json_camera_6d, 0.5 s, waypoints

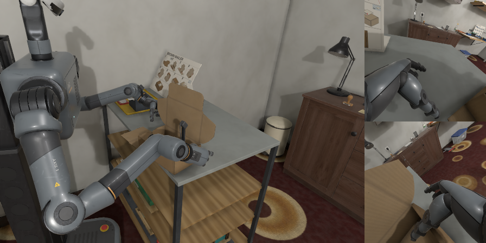R 62 120 981, -5 4 100, 92 39 3, 71, tips 17 -13 122, 29 106 124, 6 44 75, -13 40 67. L -110 -18 1296, 33 89 -30, -81 11 -57, 71, tips 17 13 122, 29 -106 123, 6 -44 75, -13 -41 67. Base. Camera 1447, 5 -89 -46
{"right": {"position": [0.062, 0.120, 0.981], "rotation": [0.390, -0.919, 0.053, 0.919, 0.392, 0.032], "gripper": 0.071, "thumb": [0.017, -0.013, 0.122], "index": [0.029, 0.106, 0.124], "middle": [0.006, 0.044, 0.075], "ring": [-0.013, 0.040, 0.067]}, "left": {"position": [-0.110, -0.018, 1.296], "rotation": [0.475, -0.432, -0.767, -0.815, 0.113, -0.569], "gripper": 0.071, "thumb": [0.017, 0.013, 0.122], "index": [0.029, -0.106, 0.123], "middle": [0.006, -0.044, 0.075], "ring": [-0.013, -0.041, 0.067]}, "base": [0.000, 0.000, 0.000]}

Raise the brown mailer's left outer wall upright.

{"right": {"position": [0.066, 0.114, 0.936], "rotation": [0.389, -0.920, 0.052, 0.920, 0.391, 0.033], "gripper": 0.071, "thumb": [0.017, -0.013, 0.122], "index": [0.029, 0.106, 0.123], "middle": [0.006, 0.044, 0.075], "ring": [-0.013, 0.040, 0.067]}, "left": {"position": [-0.122, 0.000, 1.262], "rotation": [0.353, -0.253, -0.901, -0.900, 0.171, -0.401], "gripper": 0.071, "thumb": [0.017, 0.013, 0.122], "index": [0.029, -0.106, 0.124], "middle": [0.006, -0.044, 0.075], "ring": [-0.013, -0.041, 0.067]}, "base": [0.000, 0.000, 0.000]}
